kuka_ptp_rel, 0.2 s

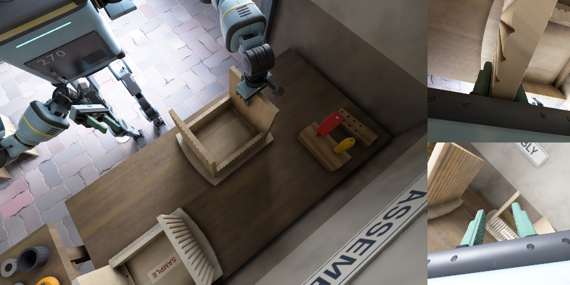R joints 74 27 -89 132 -36 -77 25, 443 13 248, 91 41 0, 24 -53 82, 44. L joints 123 54 -110 65 100 -80 17, 578 486 185, 1 0 -100, 13 -99 0, 24. Torso joints 435. Base. Camera 881 197 880, -32 12 -94, 51 86 -6

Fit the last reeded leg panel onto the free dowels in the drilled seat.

L: PTP_REL {A1 -0.30, A2 -0.03, A3 0.03, A4 -0.02, A5 -0.06, A6 0.28, A7 0.04}
L: GRIP(23.7)
